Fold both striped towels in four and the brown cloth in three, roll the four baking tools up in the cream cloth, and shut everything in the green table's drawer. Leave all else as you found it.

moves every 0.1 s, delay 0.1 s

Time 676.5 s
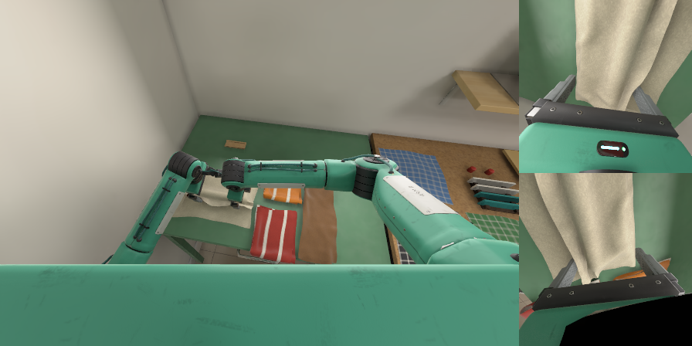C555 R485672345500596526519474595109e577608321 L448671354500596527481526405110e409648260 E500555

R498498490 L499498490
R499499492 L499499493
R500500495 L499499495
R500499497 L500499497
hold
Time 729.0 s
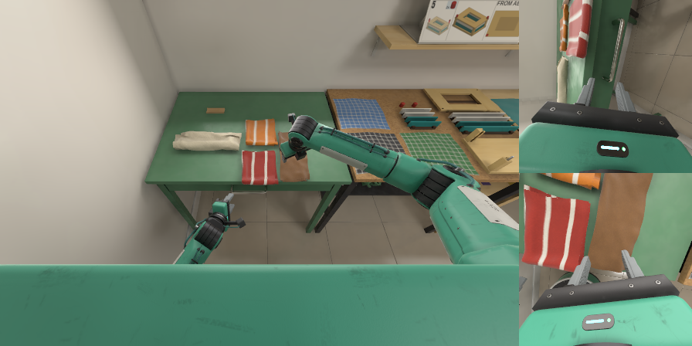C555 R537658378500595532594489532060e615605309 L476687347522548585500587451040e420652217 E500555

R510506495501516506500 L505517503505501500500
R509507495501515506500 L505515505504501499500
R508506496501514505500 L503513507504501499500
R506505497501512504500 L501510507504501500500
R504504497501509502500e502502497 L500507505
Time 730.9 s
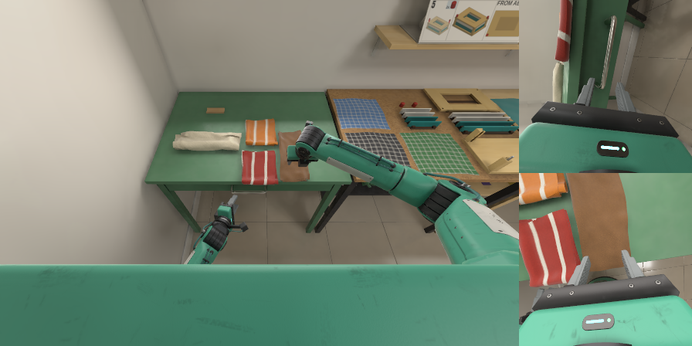C555 R542662376501594534600500499060e618610303 L478696351525540588500591459040e428653219 E500555

L501501503
L501502506
L502503507
L502504509
L503505510
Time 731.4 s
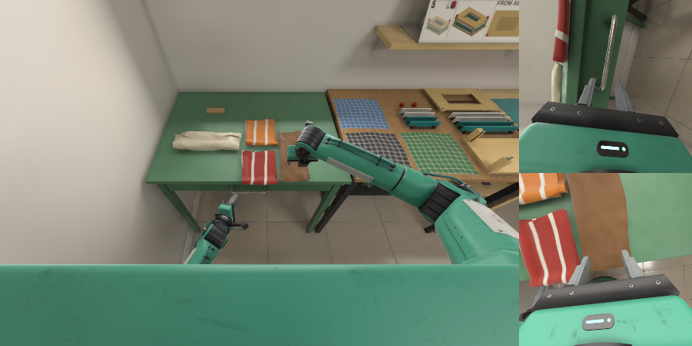C555 R542662376501594534600500499060e618610303 L478698354525540588500591459036e430654222 E500555

L503504512
L503505511
L502504510
L501504508
L501503506
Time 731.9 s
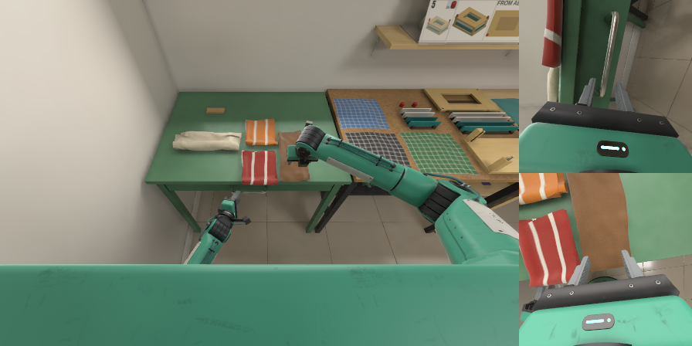C555 R542662376501594534600500499060e618610303 L480700360525539588500591459036e432655228 E500555

L501501504
hold
L500500500
L500500499
hold
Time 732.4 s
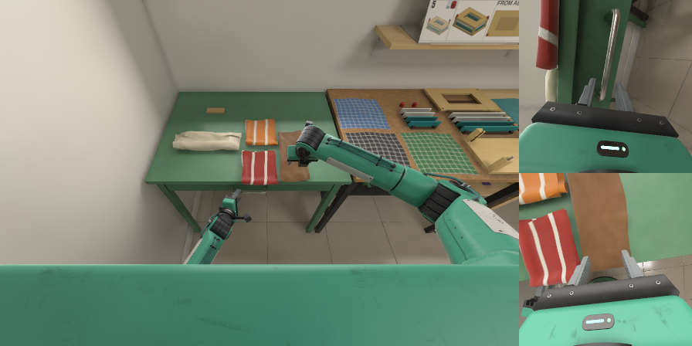C555 R542662376501594534600500499060e618610303 L480701362525540588500591459036e433655230 E500555

hold
L500500501
R499499499 L501501503
L501501504
L501501504
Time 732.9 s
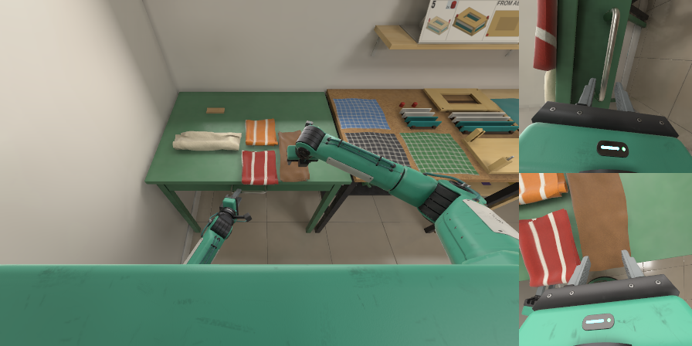C555 R542662376500594534600500499060e618610303 L481702363525540588500591459036e433655230 E500555

L501501504
L501501504
L500501504500500501500
L500501504
L501501504
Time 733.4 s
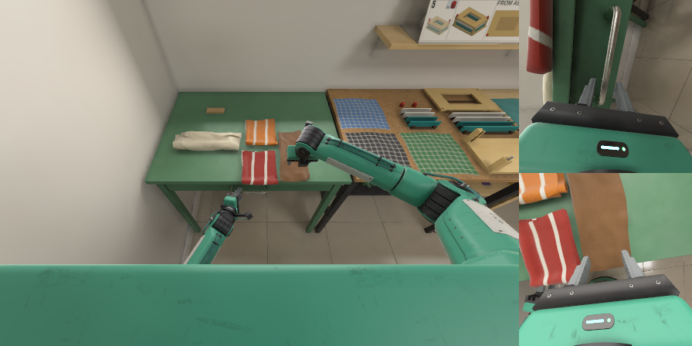C555 R542662376501594534600500499060e618610303 L481703366524540588499591459036e435656233 E500555

L501501504
L501502504
L501502503
L501500502
L500499500
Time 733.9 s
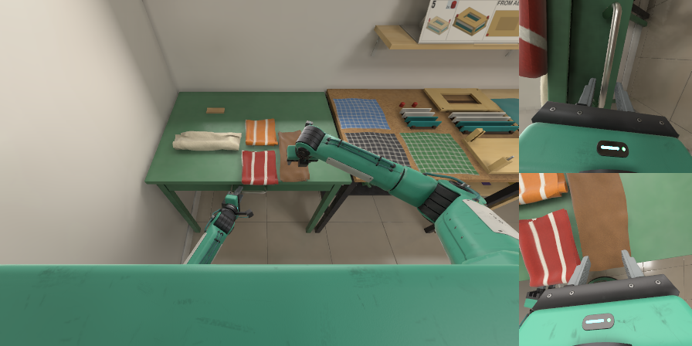C555 R542662376500594534600500499060e618610303 L482704368524540588499591459036e436656235 E500555

hold
hold
L500499499500500500493
hold
hold
L499499499500500500493
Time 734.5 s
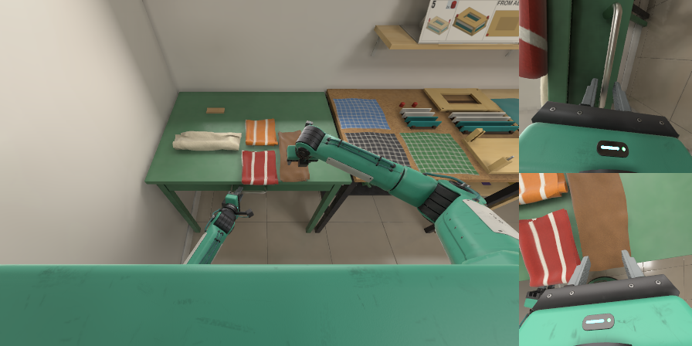C555 R542662376501594534600500499060e618610303 L482704368524540588499591459029e436656236 E500555

hold
L500499499500500500493
hold
L500500499500500500494
hold
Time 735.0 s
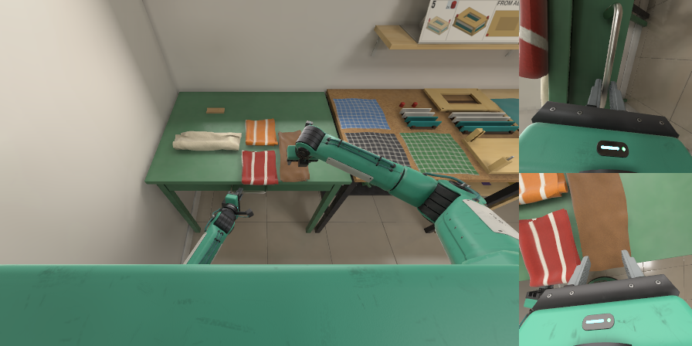C555 R542662376501594534600500499060e618610303 L482704368524540588499591459016e436656236 E500555

L499502499500500500496
hold
L499502499500500500496
hold
L499501499
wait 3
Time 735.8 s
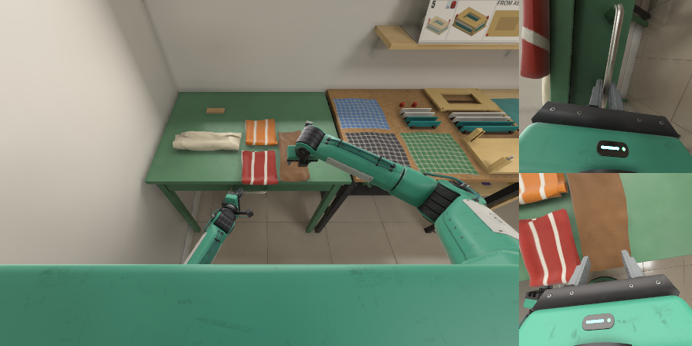C555 R542662376500594534600500499060e618610303 L482703368525539589499592460012e436656236 E500555

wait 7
L499501498
L499501497
L499501495
L499501492
L499501489
L499501486
L499501483
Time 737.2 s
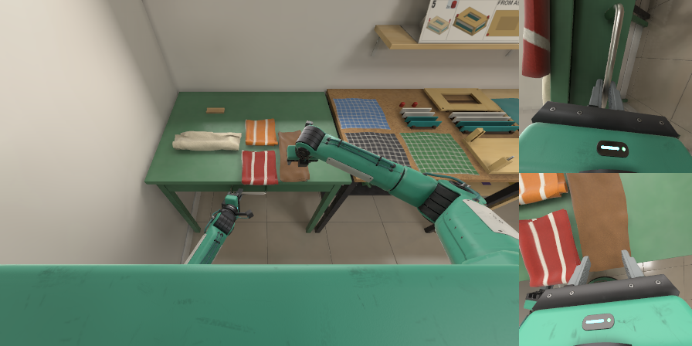C555 R542663376500594534600500499060e618610302 L482703366524539589499592460012e436656232 E500555

L499501481
L499501480
L499501481
L499501482
L500501482
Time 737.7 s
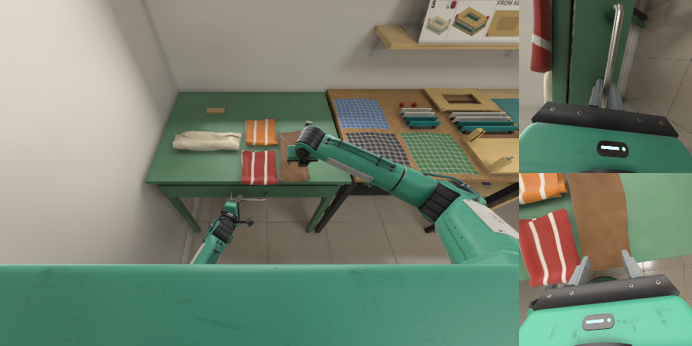C555 R542662376501594534600500499060e618610303 L482703358524539589499592460012e436655226 E500555

L500501482
L500501482
L500500482
L500500481
L500500482
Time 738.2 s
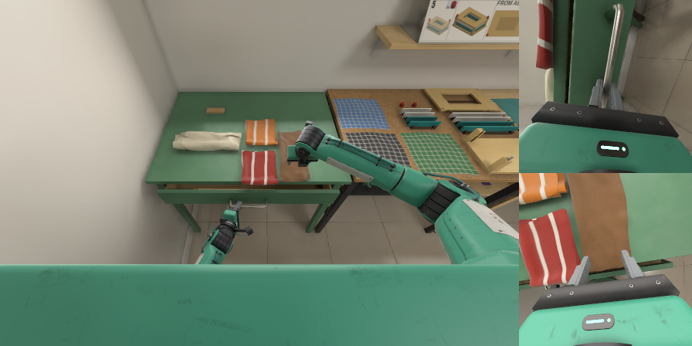C555 R542662376500594534600500499060e618610303 L482703350524539589499592460012e437654217 E500555

L500500482
L500500482
L500500482
L500500482
L500500482
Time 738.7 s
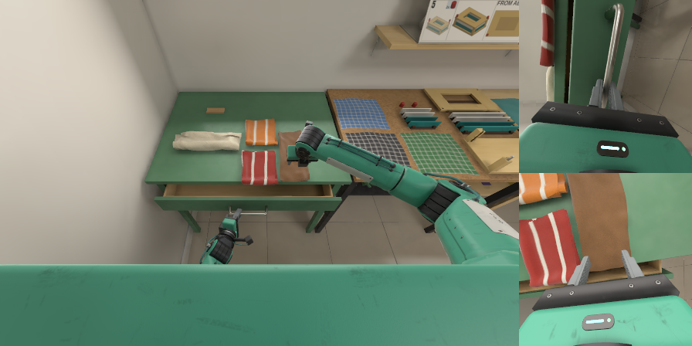C555 R542662376500594534600500499060e618610303 L482703341524539589499592460012e439652209 E500555

L500500482
L500500482
L500500482
L500500482
L500500482
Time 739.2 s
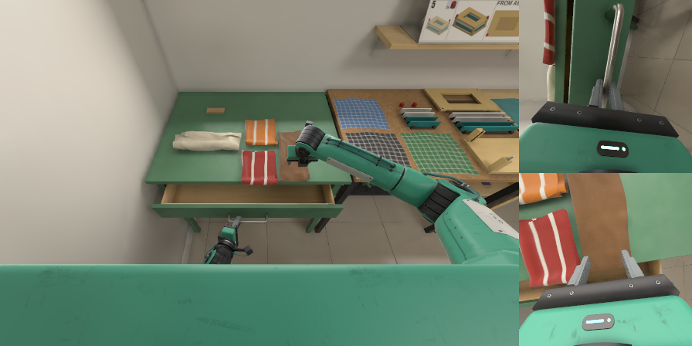C555 R542662376501594534600500499060e618610303 L482704332524539589499592460012e440649200 E500555

L500500482
L500500483
L500500482
L500500483
L500500485
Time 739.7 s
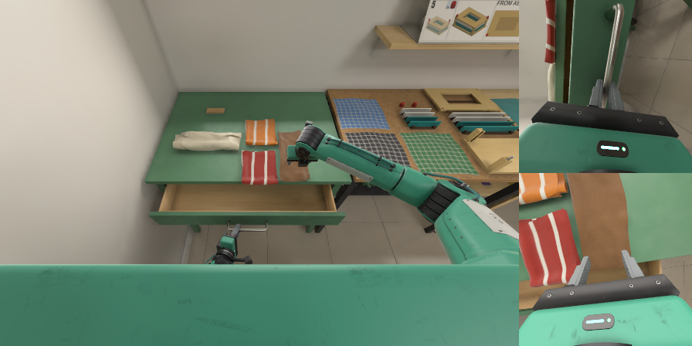C555 R542662376500594534600500499060e618610303 L482704324524539589499592460012e442645193 E500555

L500500488
L500500490
L500499493
hold
hold
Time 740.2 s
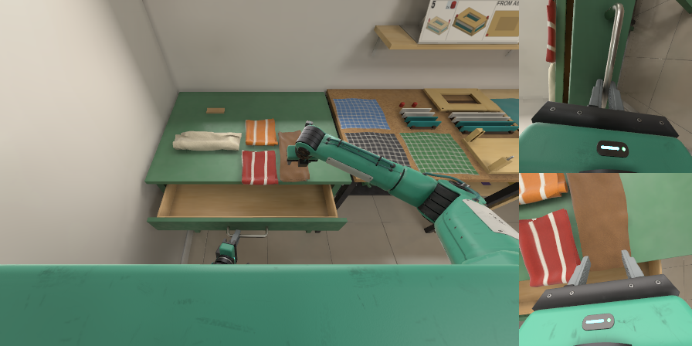C555 R542662376501594534600500499060e618610303 L482704318524539589499591460012e444643188 E500555

hold
L500499498
L500500495499501500500
L500500493498501500500
L500500492
L500499492498500500500
L500499492
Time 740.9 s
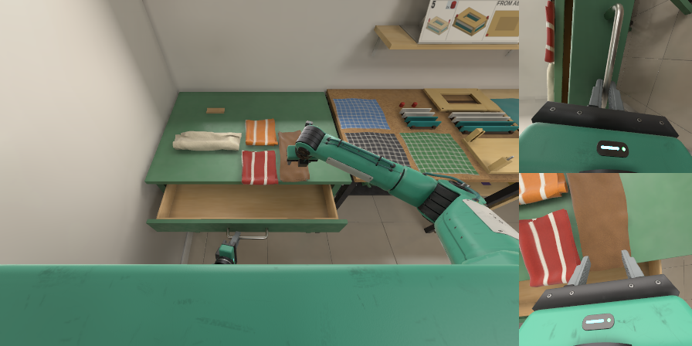C555 R542662376501594534600500499060e618610303 L482704317525541588499591458012e442642187 E500555

L500499492498500500500
L500499493
L500499493499500500500
L500499492498500500500
L500499492
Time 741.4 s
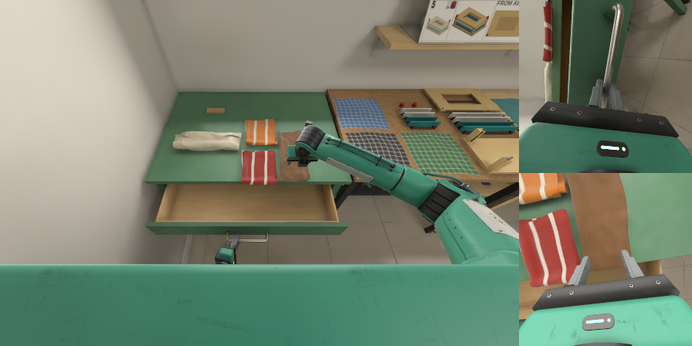C555 R542662376501594534600500499060e618610303 L482704313525543587499590456012e441641185 E500555

L500499492499500500500
L500499493499500500500
L500499493498500500500
L500499492
L500499492498500500500
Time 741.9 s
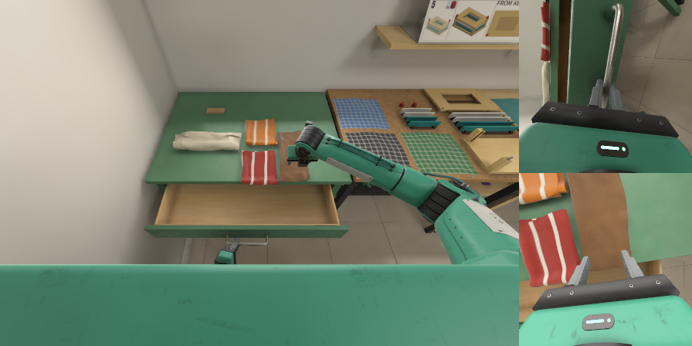C555 R542662376501594534600500499060e618610303 L482704310524546585499588452012e440640182 E500555

L500499492
L500499492498500500500
L500499492
L500499493499501499500
L500499493499501499500
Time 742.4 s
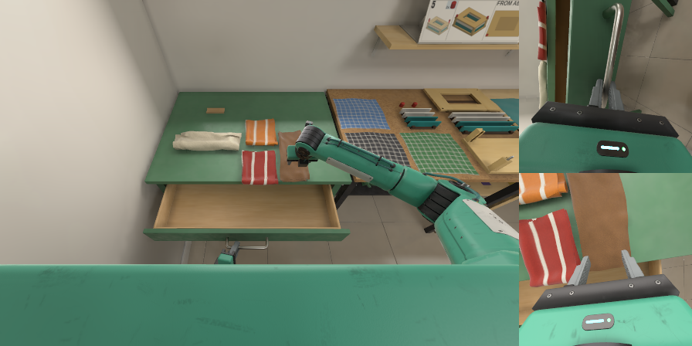C555 R542662376501594534600500499060e618610303 L482704307524549584499587450012e439638181 E500555

L500499492498500500500
L500499492498500500500
L500499492
L500499493499500500500
L500499492498500500500
